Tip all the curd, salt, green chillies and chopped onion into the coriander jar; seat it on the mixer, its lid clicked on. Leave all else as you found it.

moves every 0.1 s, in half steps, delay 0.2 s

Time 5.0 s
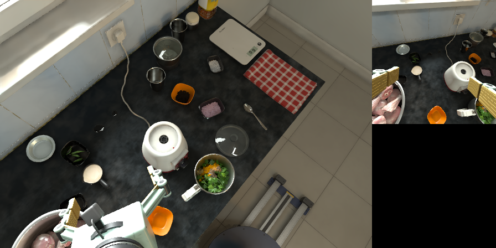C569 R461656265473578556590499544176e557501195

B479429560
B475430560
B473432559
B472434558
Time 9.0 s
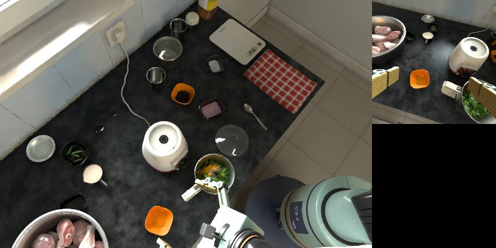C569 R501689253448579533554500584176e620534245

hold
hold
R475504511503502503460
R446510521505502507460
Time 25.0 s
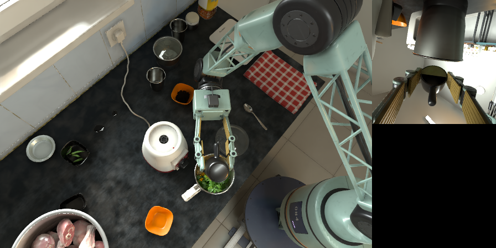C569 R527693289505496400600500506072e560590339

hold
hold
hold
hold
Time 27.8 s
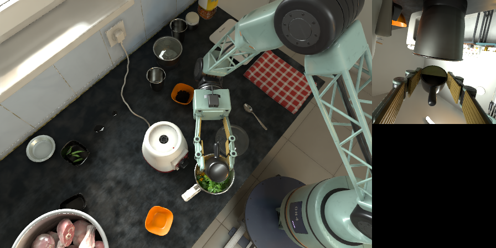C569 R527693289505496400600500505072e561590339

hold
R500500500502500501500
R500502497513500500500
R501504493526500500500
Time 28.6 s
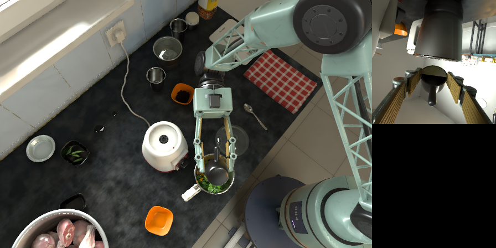C569 R527694288505516401600500506072e566581333

R501488483553500502500
R503488481553500502500
R503488481553500502500
R501490480554500504500
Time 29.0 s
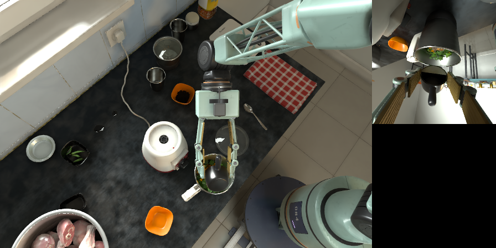C569 R528693284505552415600500505072e581560312

R499494479556500502500
R501492477557500503500
R502490478557500503500
R503486481554500504500
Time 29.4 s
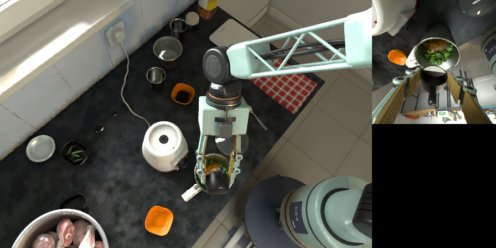C569 R528691280504580441600499505072e597545289

R500488482550500503500
R500488482544500503500
R501490483541500503500
R503490484540500502500
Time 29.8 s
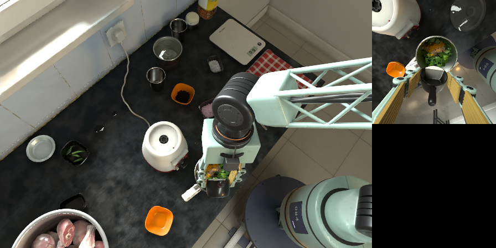C569 R528689276502597475600499505072e614536268

R502492486538500501500
R502492486538500501500
R502494486538500501500
R500496487538500501500
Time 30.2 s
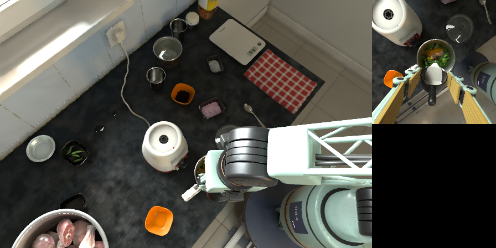C569 R528687273500600505600500505072e623534258

R501500490538500501500
R502502491541500500500
R502504491543500502500
R499504492546500502500
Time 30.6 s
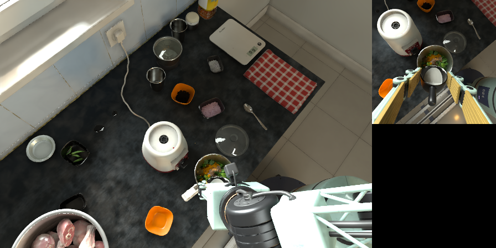C569 R529687270498594534600500505072e623534252

R501504493547500500500
R499504492550500500500
R484504494551498501500
R463504498553496502500
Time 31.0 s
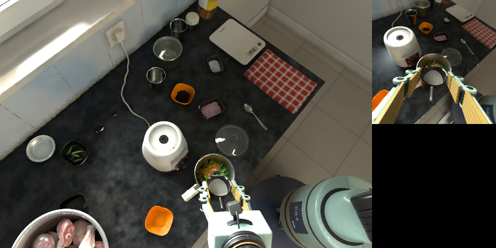C569 R529687268496578563600500506072e613536242

R430504506543490502500
R396504515527482502500
R377512523513474503500
R374524523505468504500
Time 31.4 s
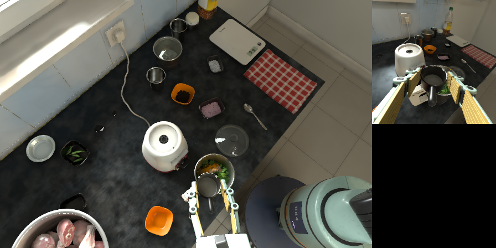C569 R518688268491554584599500511072e591545227

R377534523502464504500
R378538521500464503500
R378538521499464502500
R377538520499464502500
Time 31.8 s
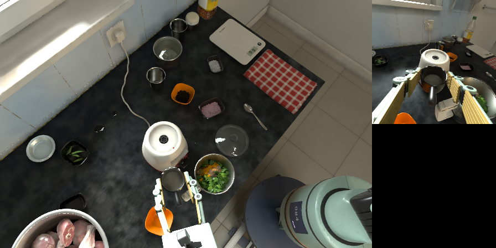C569 R492693272475550583596499529072e577553225

R377538523497462503500
R377538523497462503500
R380538522496464502500
R380538522497464500500
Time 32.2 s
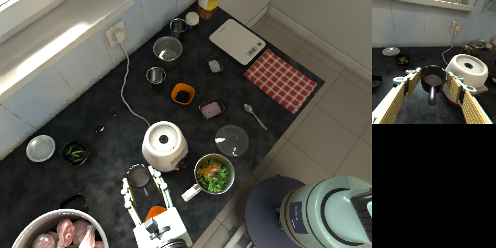C569 R466701276457550575586499550072e565559229

R380538522499464502500
R380538522497464503500
R394544521497468503500
R417554519499474502500
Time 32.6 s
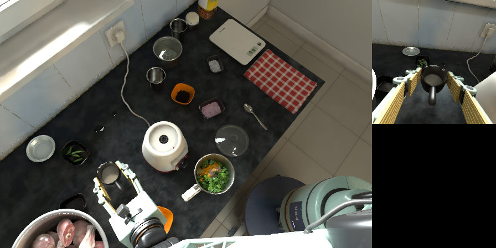C569 R441710280441550563573499568072e553566236

R451560512500482503500
R481560507
R499548504499496502500
R502534504498498499528
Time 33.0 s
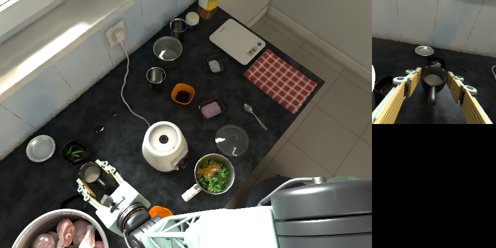C569 R426722282432550554562499578072e542575242

R502520504498500499500
hold
R502504501
hold
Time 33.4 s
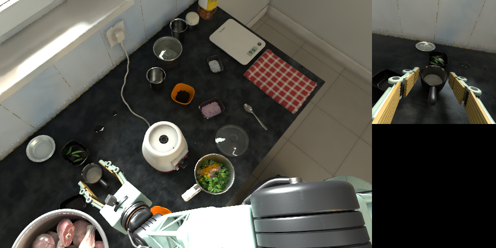C569 R426728282431550553561500579092e537580243

hold
hold
R505472497
R511442493
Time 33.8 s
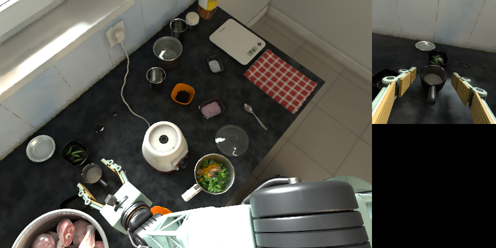C569 R426728282432550553561500579100e536580243

R516410490
R518404497
R535400521498504499500
R551408548497508497500
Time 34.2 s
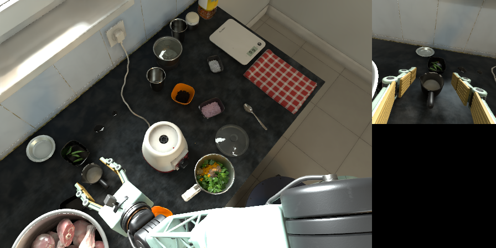C569 R428715281431550553561500579100e544573243

R563420568497510497500
R569430576497512497500
R574440583498514499500
R578446588500514497500
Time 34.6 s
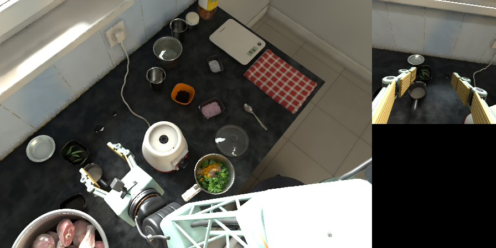C569 R439697291434552555565501576100e562559248

R579456592498516496500
R582464592497516497500
R584474593497516497500
R587482596498518496500
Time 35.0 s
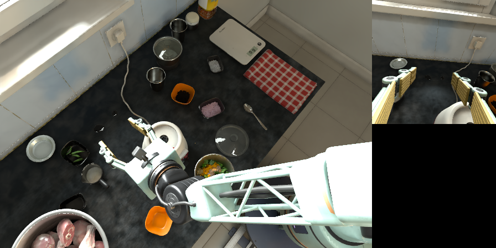C569 R455686309440554559571502570100e578549256

R586488597498518496500
R586492597498518496500
R587494599498518496500
R587500596497516495500
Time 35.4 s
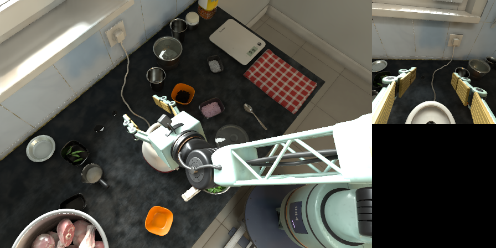C569 R472682329447556563578503563100e590544263

R587500596498516496500
R587502596498518496500
R587506596498518496500
R586510597498518496500
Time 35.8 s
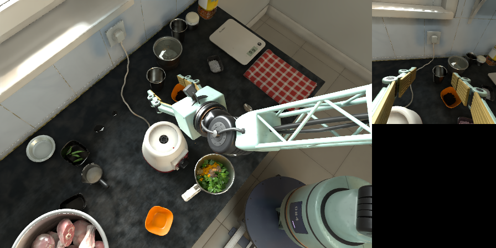C569 R490682349454559566583503555100e599541270

R586516597498518496500
R585522594498516496500
R587530593498516496500
R582538592498516496500
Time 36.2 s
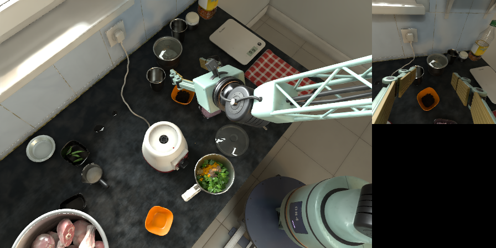C569 R508684369462562569589502546100e605540277

R579550589498516496500
R577558585498516496500
R571564580498516496500
R565566572498514496500
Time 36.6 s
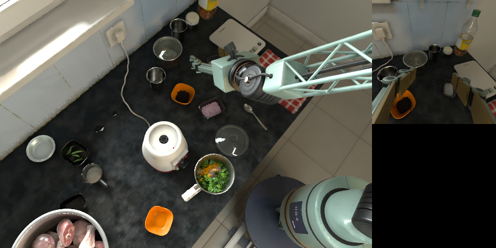C569 R525692388470564570592502538100e606541287

R550556555501510496500
R535540537503508497500
R517522517
hold
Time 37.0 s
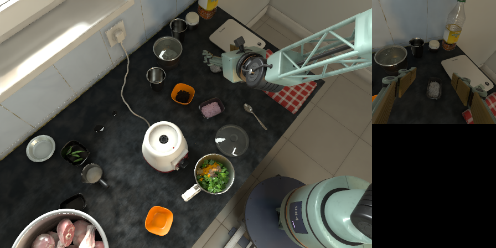C569 R536704401476566571595501532100e602546300

hold
hold
hold
hold
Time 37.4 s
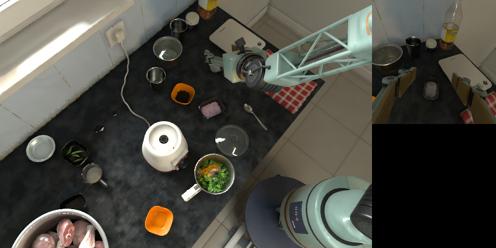C569 R538706402477565572595500530100e600547302

hold
hold
hold
hold
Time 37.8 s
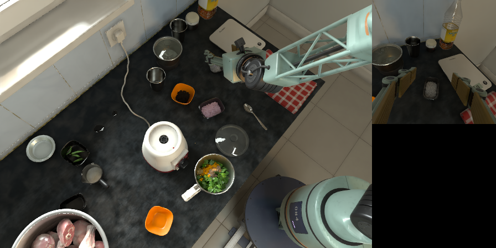C569 R538706402478565572595500530100e600548302

hold
hold
hold
hold
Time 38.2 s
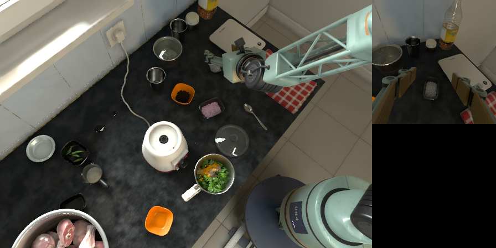C569 R538706402478565572595500530100e600548302

hold
hold
hold
hold
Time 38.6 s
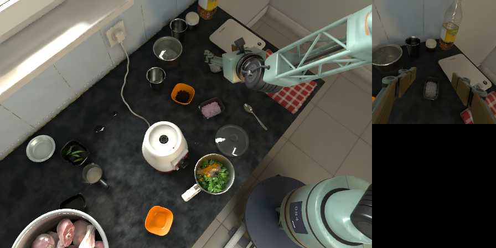C569 R538706402478565572595500530100e600548302

hold
hold
hold
R499520502500500500488
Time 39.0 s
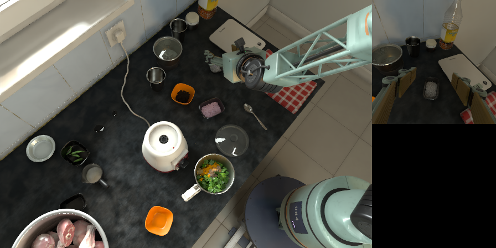C569 R538706402478565572595500530100e600548302

R498542506
R498566509
R498574509
R498570509
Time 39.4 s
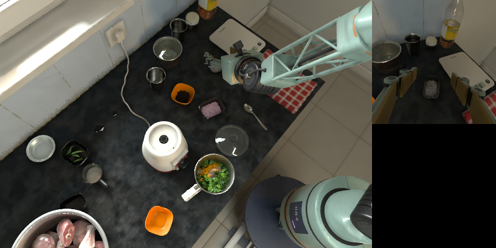C569 R537711403478566572595500530090e597550305

R498560509
R499548507
R498544506
R498538506
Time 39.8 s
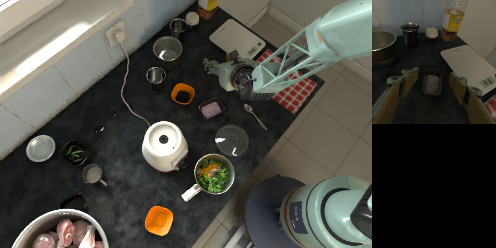C569 R537725405478565572595500530088e587558315

R499532504497498500465
R499520504
R502508501500500500500
hold
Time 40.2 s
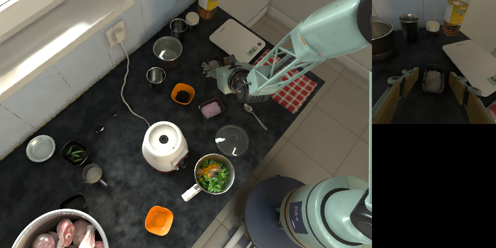C569 R536733406477566572595500530081e581564321

hold
hold
hold
R500474500
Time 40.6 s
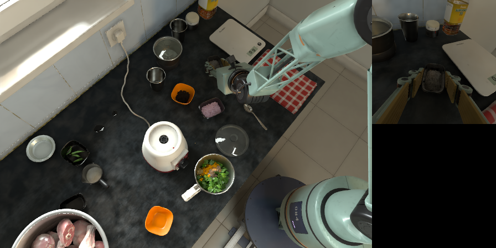C569 R537733406477566572595500530059e581565322

R499446494
R498422467497502500500
R495420441496504499500
R492436410494506498500
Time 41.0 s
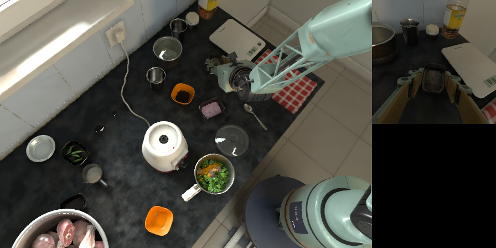C569 R537726405477566572595500530059e584561319

R491458391493506499500
R491470383493506499500
R492472379491506498500
R490472377490506497500
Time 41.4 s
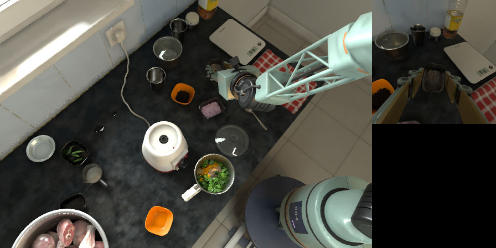C569 R535714386480568570596501527059e592550300

R490472380490508497500
R492472381488508498500
R492472381488506498500
R490472380488506498500
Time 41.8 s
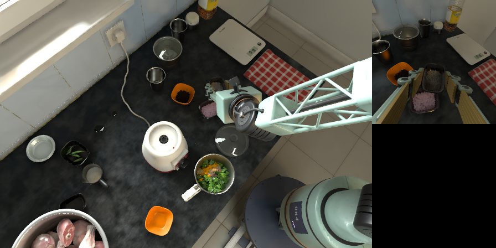C569 R534707361485572568598501521059e597543282

R490472380488506498500
R492472381488506498500
R492472381488506498500
R490472380488506498500
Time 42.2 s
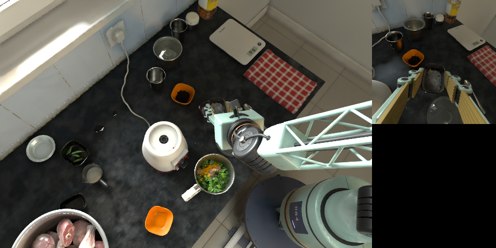C569 R532701336488575565599501517059e605539267

R490472380488508495500
R490472380487508497500
R491474383487506497500
R493478387484506497500
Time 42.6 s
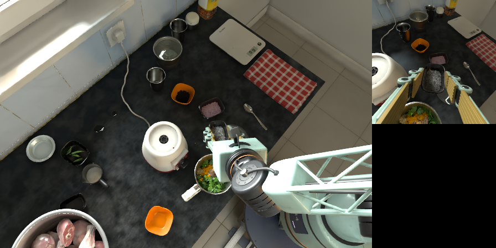C569 R531694311492579561599501512059e612536257

R492484394481506497500
R493492411478506498500
R494498422477504496500
R495504431474502497500
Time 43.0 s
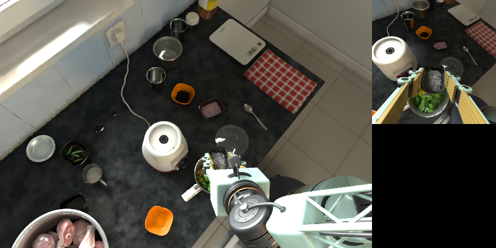C569 R530690288495584554600501508059e617535251

R494504432473502498500
R495506441474502497500
R496506452478502498500
R496506473486502498500
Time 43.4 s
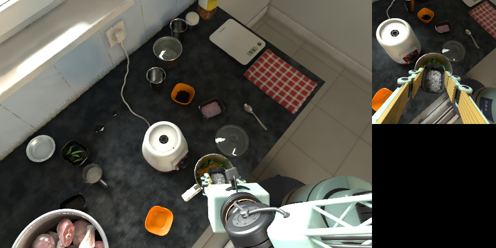C569 R529690274497592540600501506059e619534250

hold
R500502500
hold
R500500500500500500500
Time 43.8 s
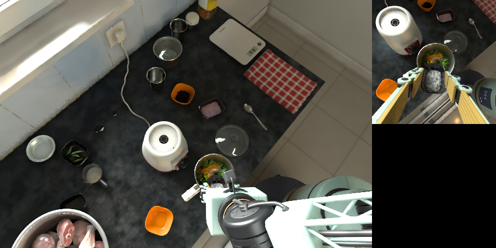C569 R528691269498595532600500506059e619534251

R500500503490500499500
R502498507480500499500
R501496511467500499500
R500496513462500499500
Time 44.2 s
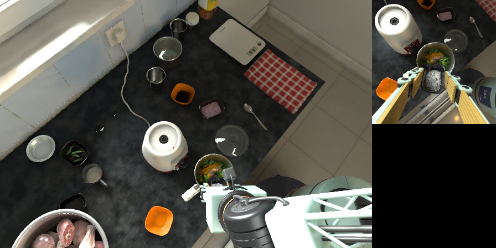C569 R528691269499596529600500505059e620534251

R497496516462500499500
R498500514462500499500
R500504516460500498500
R499504517460500498500
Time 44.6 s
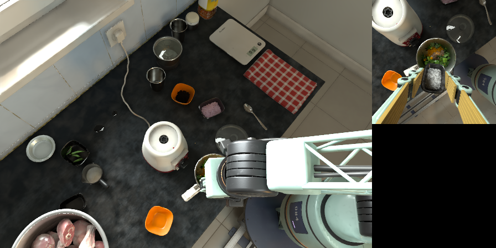C569 R528690272500600502600500506059e622534257

R499504517459500497500
R499506517459500497500
R497504516460500498500
R497502516460500498500
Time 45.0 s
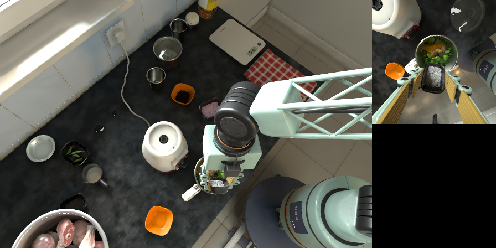C569 R528691275502596472600500506059e616536266

R500500513462500499500
R499502517463500498500
R500500516461500496500
R500502516461500496500
